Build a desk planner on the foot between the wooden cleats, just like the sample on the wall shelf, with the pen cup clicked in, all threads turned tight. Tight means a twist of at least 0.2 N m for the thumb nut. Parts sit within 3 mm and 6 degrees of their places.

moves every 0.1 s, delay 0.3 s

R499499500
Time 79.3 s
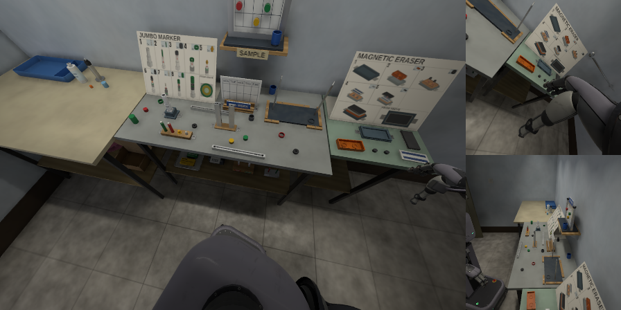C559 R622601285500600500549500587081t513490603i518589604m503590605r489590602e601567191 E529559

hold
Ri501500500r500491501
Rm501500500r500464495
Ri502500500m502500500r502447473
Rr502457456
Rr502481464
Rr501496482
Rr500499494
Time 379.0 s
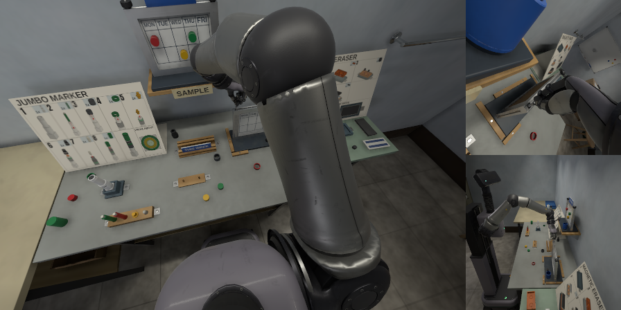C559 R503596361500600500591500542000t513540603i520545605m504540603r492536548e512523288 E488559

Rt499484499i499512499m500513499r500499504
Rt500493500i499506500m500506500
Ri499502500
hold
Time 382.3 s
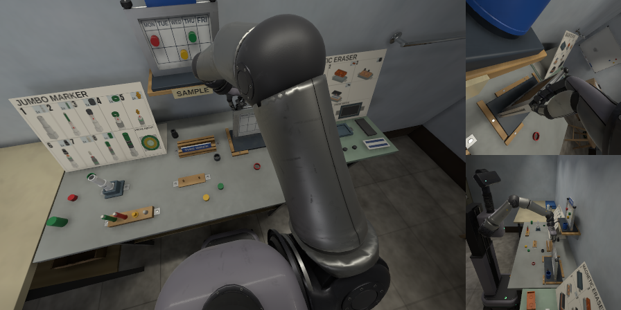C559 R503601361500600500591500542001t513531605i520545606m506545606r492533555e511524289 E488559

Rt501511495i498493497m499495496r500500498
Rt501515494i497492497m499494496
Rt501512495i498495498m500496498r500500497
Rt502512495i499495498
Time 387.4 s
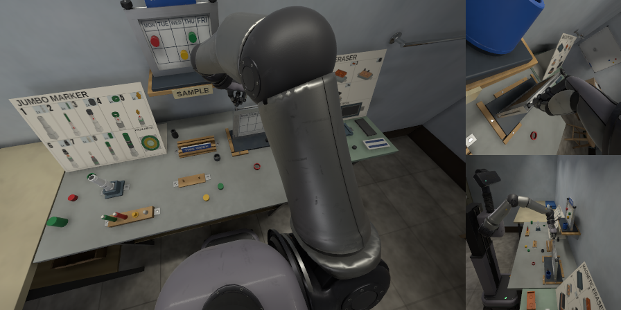C559 R503596361500600500591500541000t512537604i520539605m504540604r492534552e512523288 E488559

Rt499476501i503522501m499523502r500500503
Rt500480500i500519500m501519500
Ri499513499
Ri498505499
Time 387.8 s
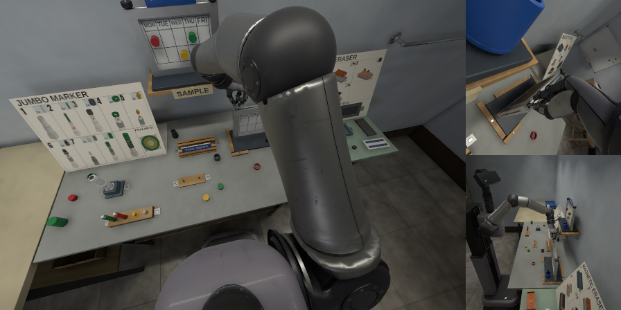C559 R503596361500600500591500541017t512525604i523553607m503555607r492534554e512523288 E488559

Rm501501500
Rt500500501
Ri499500500
Rt501501501m501499500
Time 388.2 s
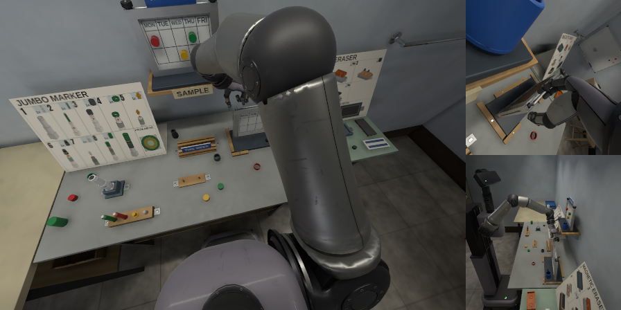C559 R503596361500600500591500541040t512513604i521565606m504566606r492534555e512523288 E488559

Rm500499499
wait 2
R500500499
R500501499
R499503499
R499506499
R499508499
R500510499
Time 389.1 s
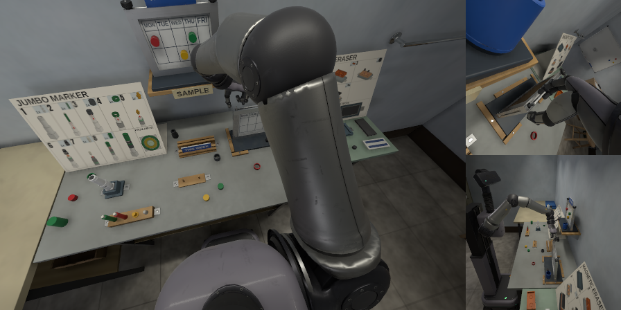C559 R503597361500600500591500541038t513514605i520565606m505565605r492534555e512523288 E488559

R500509499
R500507499
R500504499
hold
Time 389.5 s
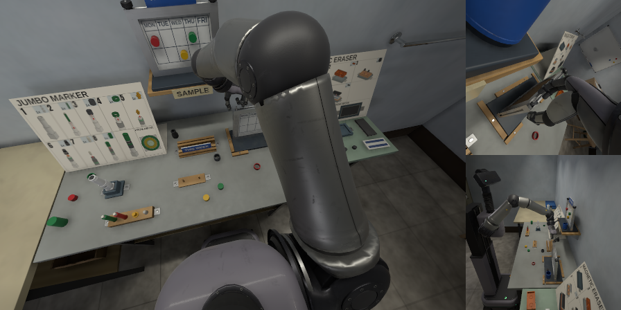C559 R502600361500600500591500541038t513514605i520565606m505565605r492534555e511524289 E488559

hold
hold
Rt500504500i500494500m500496501
Rt500505500i500493500
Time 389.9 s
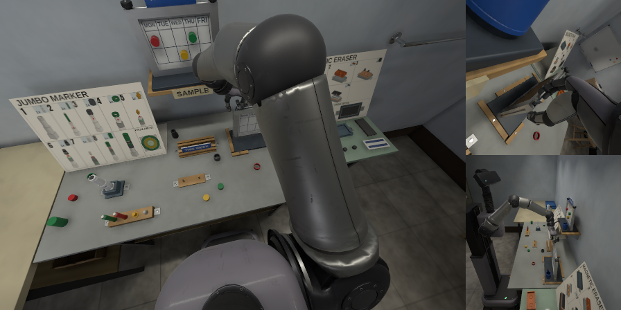C559 R503601361500600500591500541038t513514605i520565606m505565605r492534555e511524289 E488559

Rt500505500i500493500m500495500
Rt500505500i500493500m500494500
Rt500505500i500493500m500494500
Rt500505500i500493500m500495500
Rt500505500i499493500m500494500
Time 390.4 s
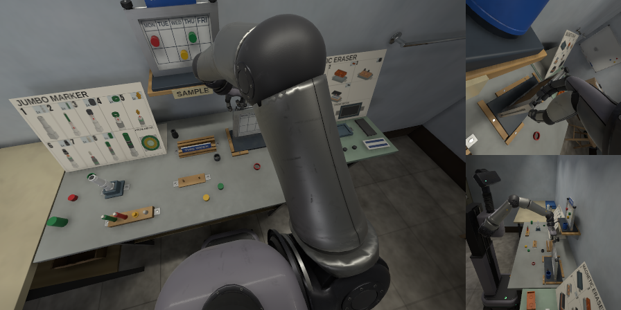C559 R503601361500600500591500541026t513519605i520557606m505559605r492534555e511524289 E488559

Rt500505500i499493500m500494500
Rt500506499i500493499m500494499
Rt500506499i500493499m500494499
Rt500505500m500495500
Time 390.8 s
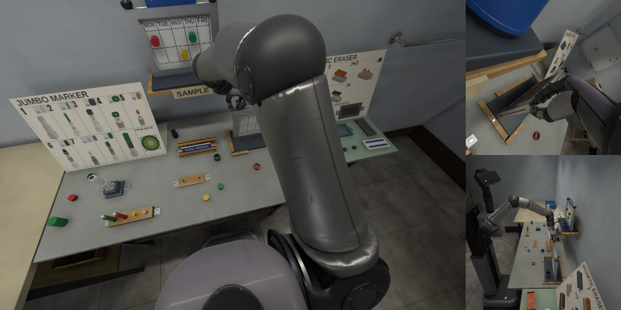C559 R503601361500600500591500541012t513525605i520548606m505552606r492534555e511524289 E488559

Rt500504500m500496500
Rt500504500m500495500
Rt500505500
Rt500501500m501500500
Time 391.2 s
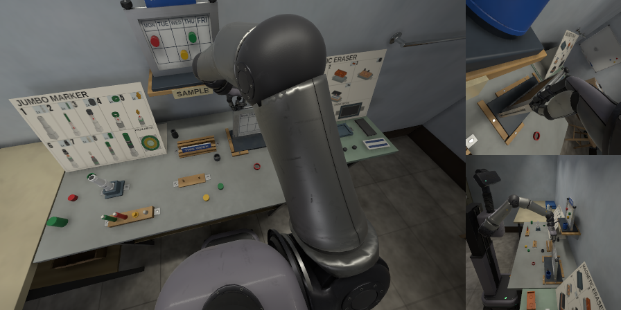C559 R503601361500600500591500541001t513531604i520543606m505546605r492534555e511524289 E488559

Rt500505498i499496499m500499499r500500499
Rt501509496i498494498m500497498r500500497
Rt501511495i498493497m499496497
Rt500507497i499496498m500498498
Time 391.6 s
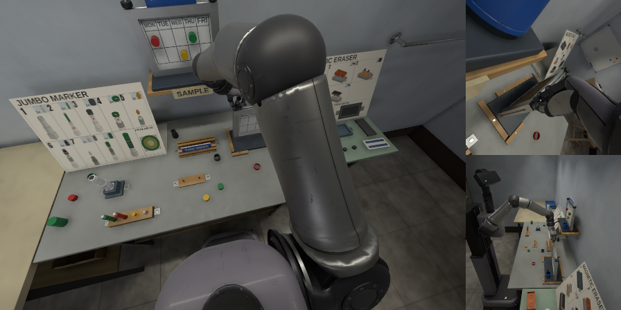C559 R503601361500600500591500541000t513533605i520543606m505543605r492534555e511524289 E488559

Rt501509497i499495498m500497499r500500498
Rt501510496r500500498
Rt502512496i498495498m500497499r500500498
Rt502514495m499496498r500500498
Rt502514494i497494497r500500498
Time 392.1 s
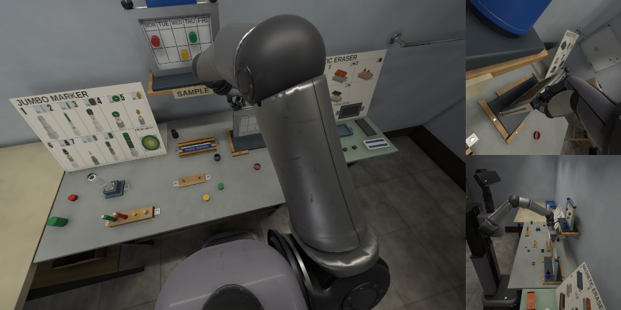C559 R502601361500600500591500541000t513536603i520538604m505540603r492534552e511524289 E488559

Rt502515494m499495498r500500498
R502499500500496499500t502512495i499495498m500498498
R502499499500488499500t502500499i501505501m500507501r500500502e508493496
R502498499500480500500t501486500i502516501m501515501r500500506
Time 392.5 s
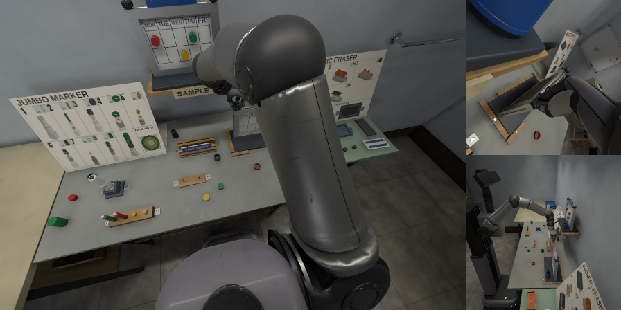C559 R502601361500600500591500541000t512536604i519539605m504539604r492534549e512524289 E488559

R502498500500476500500t500482501i501517501m501518502
R501498499500474500500t500483501i500516500m501515501r500500505
R499499499501474500500t500491501i499510500r500500502
R498499499501474500500t500508500i499494500m500496500
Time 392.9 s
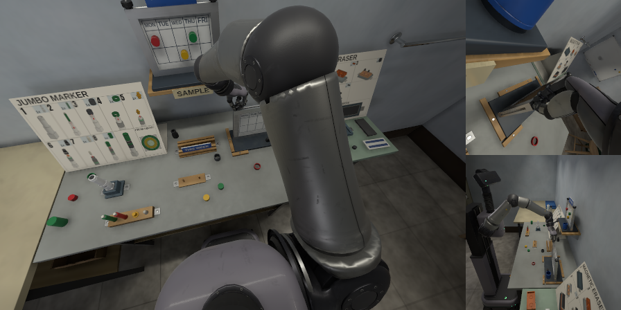C559 R503601361500600500582500557013t513526604i521551606m505552605r492534553e514521288 E488559

R499499499500474500500t500510500i500494500m500495500
R500499499500478500500i500493500
Rt500506500i500493499m500495500
R499499499t500504500
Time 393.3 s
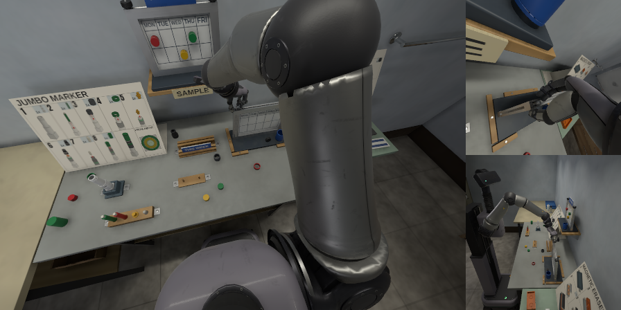C559 R503601361500600500562500579018t513524605i520554606m505556605r492534555e518517285 E488559

Rt500504500i500494500m500495500
Rt500505500i500495500m500495500
Rt500505500i500495500m500495500
Rt500505500m500495500
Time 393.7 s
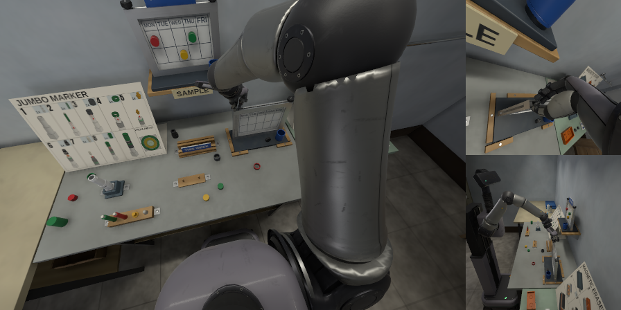C559 R502601361500600500552500585006t513530605i520547605m505551605r492534555e520516284 E488559

Rt500501500m500495500
R500499499500502500500t500506498i499497499m500498499
R500500500500516500500t502517493i497492497m500494496r500500498e493506505
R500500500500533500500t503527486i496488494m499489493
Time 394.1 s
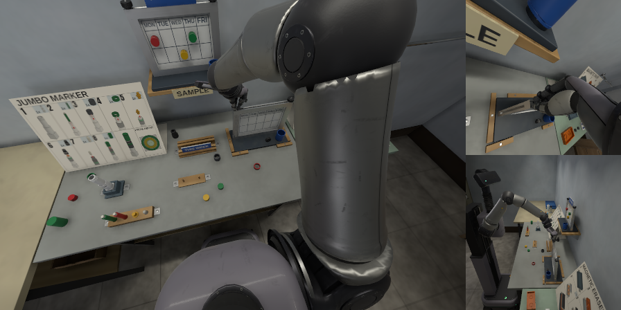C559 R502601361500600500552500585000t513534605i520543606m505545606r492534555e520516284 E488559

R500499500500545500500t503527486i497489494r500500497
R501499501500548500500t504527484i498490494m500492495
R502499501500535500500t505526485i498491495m500494496r500500498
R503499501500520500500r500500498
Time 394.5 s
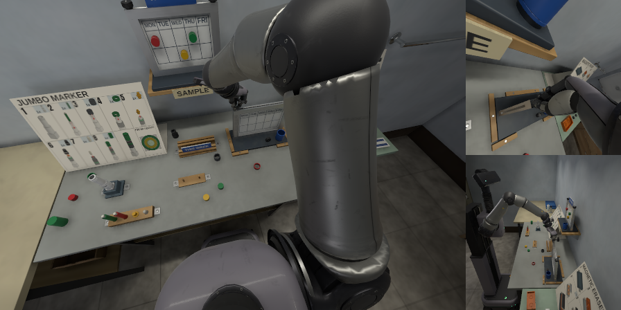C559 R502601361500600500569500573000t512538604i518537603m504539602r492534554e518518286 E488559

Rr500500498
Rr500500498
Rt504526485r500500498
Rr500501498
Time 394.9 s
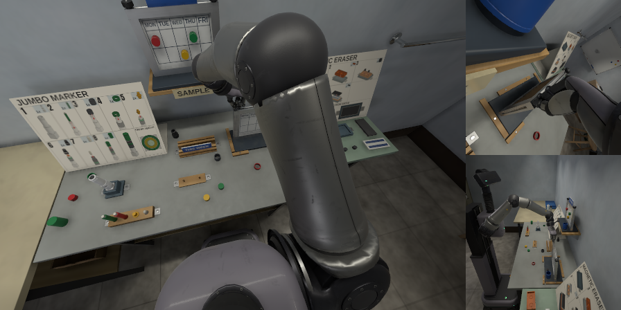C559 R502601361500600500591501542000t513539603i519537603m506540602r492534551e511524290 E488559

R504497501t503520490i498493497m499496498
R504495502t502516493i498496498m499498499r500501499
R504492502t502513495i498497499m499499500r500501499
R503488502t501511495i498498499m499500500
R504486501t502509496i499498499
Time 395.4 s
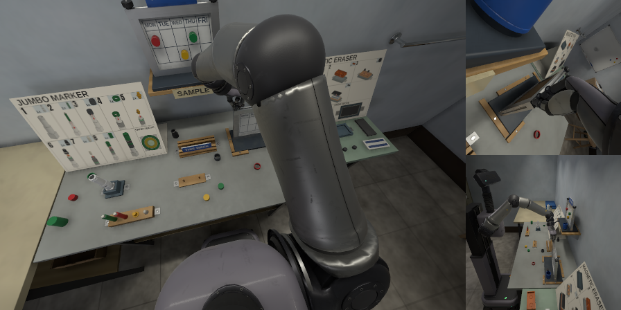C559 R502601361500600500591501542000t513539603i520537604m506540602r492535548e511524290 E488559

R504486500t502508497m500501501r499501499
R502491500t501504499i500499500m500501501r500501500
Rt501505499
Rt501505498
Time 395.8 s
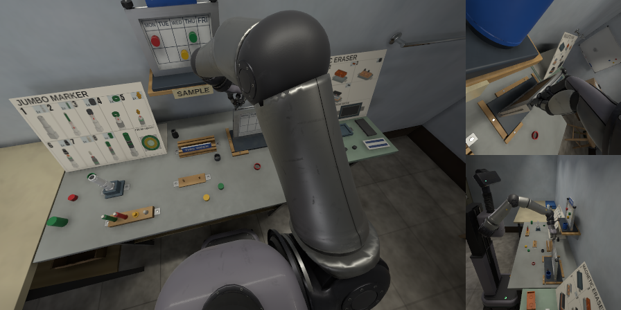C559 R502598361500600500591500542000t512540603i519539604m505541602r492536547e512523289 E488559

Rt501504498
Rt501502499i499499499r500499501
Rt501504499
Rt500501499i500501500m500501501r500499502
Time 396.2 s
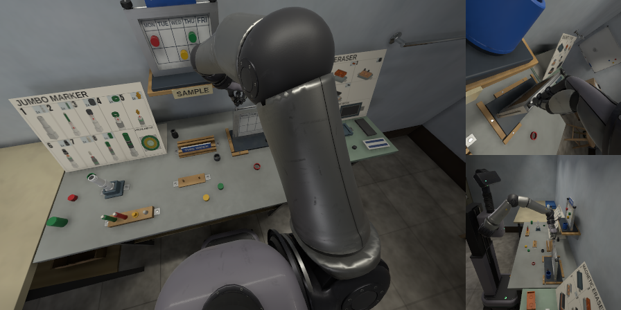C559 R502596361500600500591500542000t512540603i520540605m504541603r492536547e512523288 E488559

Rt500501499m500502501
Rt500500499i501501500m500502501r500499502
Ri501502501m500503502
Rt499494501i503508503m499508503r500499502
Rt499482502i503518503m500517503r500499504
Rt499474501i502521501m500523502r500499505
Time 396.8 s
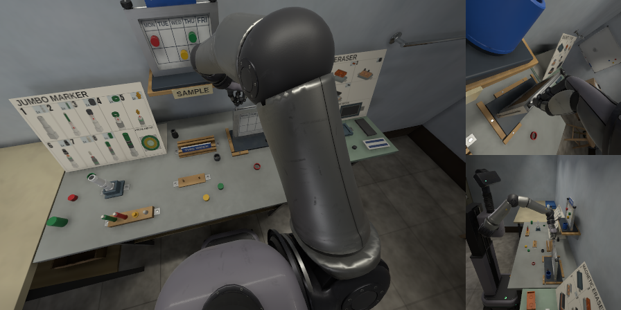C559 R502596361500600500591500542000t512539603i520539605m504542604r492535550e512523288 E488559

Ri501520500
Ri499513498
hold
Rt501499500i498502499m501500499
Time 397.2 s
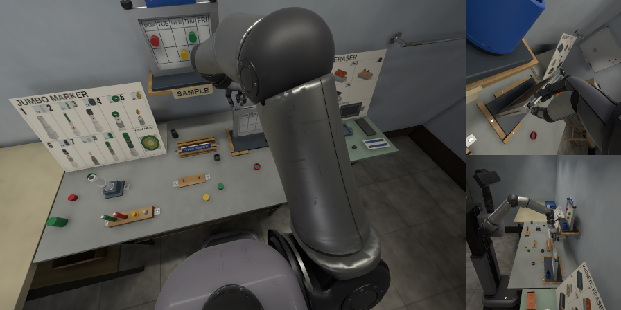C559 R502596361500600500591500542031t511517604i522559607m504563606r492533555e512523288 E488559

hold
hold
Rt501501501
Rm500499500
hold
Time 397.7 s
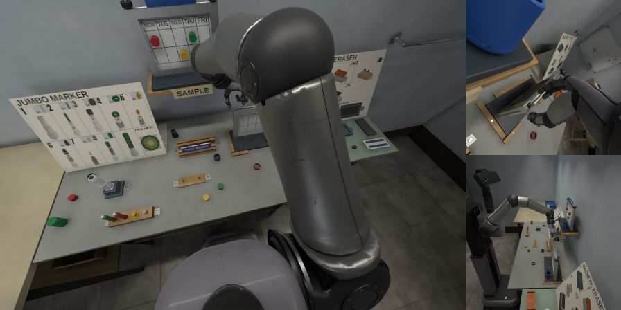C559 R502596361500600500591500542038t512514605i520565606m505565605r492533555e512523288 E488559

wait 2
R500500499
R500501499
R500503499
R500506499e502502503
R499508499
R499510499
R499509499
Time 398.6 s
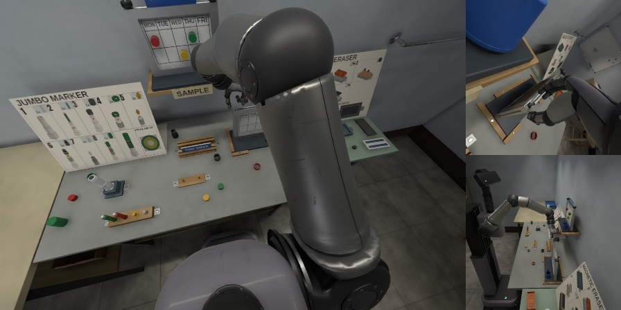C559 R503597361500600500591500541038t512514605i520565606m505564605r492533555e512523288 E488559

R500507499
R500504499
hold
hold
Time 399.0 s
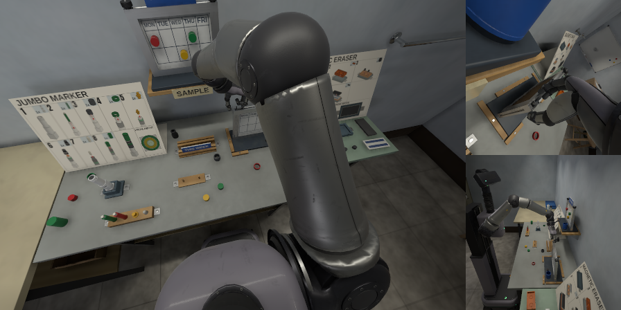C559 R502601361500600500591500541038t512514605i520565606m505564605r492533555e512524290 E488559

hold
Rt500505500i500495500m500496500
Ri500494500m500495500
Rt500506500i500494500m500495500
Rt500506500i500494500m500495500
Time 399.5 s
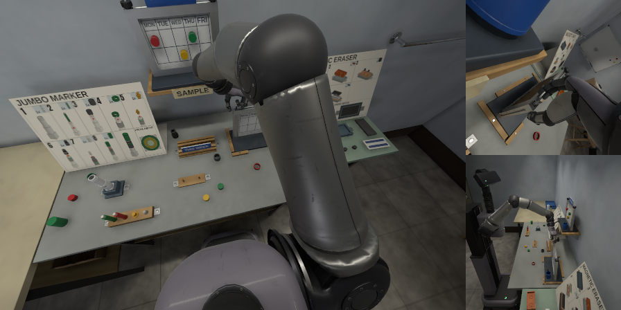C559 R503601361500600500591500542036t512515605i520564606m505563605r492533555e512524290 E488559

Rt500506500i500494500m500495500
Rt500505500i500494500m500495500
Rt500505500i500494500m500495500
Rt500506500i500494500m500495500
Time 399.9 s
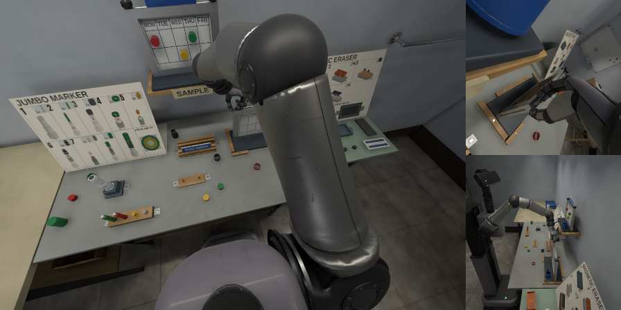C559 R503601361500600500591500542021t513522605i520556606m505557605r492533555e512524290 E488559

Rt500506500i499493500m500495500
Rt500506500i499493500m500495500
Rt500506500i500493500m500495500
Rt500506499i500495499m500495500
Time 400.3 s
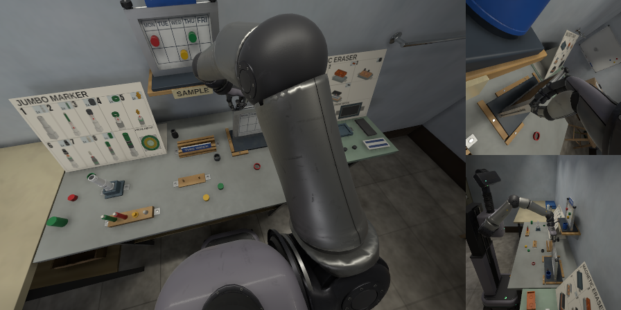C559 R503601361500600500591500542010t513528605i520550606m505551605r492533555e512524290 E488559

Rt500504499m500495500
Rt500505498i499496499m500499499
Rt501510497i499496499m500498498r500501498
Rt502514495i499495498m500496497r500500497
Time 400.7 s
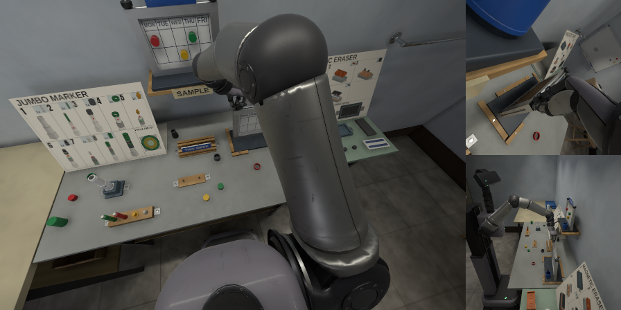C559 R503601361500600500591500542000t513533605i520542605m505545606r492533555e512524290 E488559

Rt502514495
Rt502514494i499496498m500496498r500500498
Rt502515493i498496498m500497498r500500498
R502499500500496500500t502512495i499500500m500499499
